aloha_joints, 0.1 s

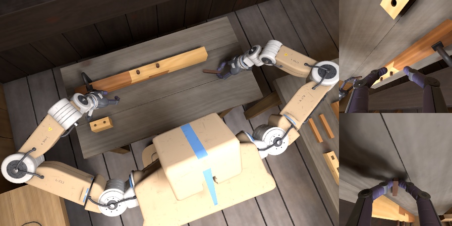R joints 111 67 -121 108 -46 14 -20, 413 -315 16, 22 45 -87, -90 44 0, 9, tips 0 -13 146, 0 13 147. L joints 115 52 -90 119 -71 10 28, 425 214 161, 32 -36 -88, 71 70 -3, 36, tips 0 26 147, 0 -26 147. Torso joints 417. Base. Camera 70 74 1116, 20 -7 -98, -34 -94 0
[2.012, 0.904, -1.574, 2.072, -1.240, 0.179, 0.490, 0.28, 0.000, 0.026, 0.147, 0.000, -0.026, 0.147, 1.931, 1.161, -2.118, 1.884, -0.799, 0.240, -0.351, 0.07, 0.000, -0.013, 0.146, 0.000, 0.013, 0.147, 0.417, 0.000, 0.000, 0.000]

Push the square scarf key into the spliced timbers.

[2.013, 0.905, -1.573, 2.073, -1.241, 0.179, 0.491, 0.28, 0.000, 0.027, 0.147, 0.000, -0.026, 0.147, 1.948, 1.164, -2.110, 1.890, -0.819, 0.249, -0.344, 0.00, 0.000, 0.009, 0.134, 0.000, -0.020, 0.127, 0.417, 0.000, 0.000, 0.000]
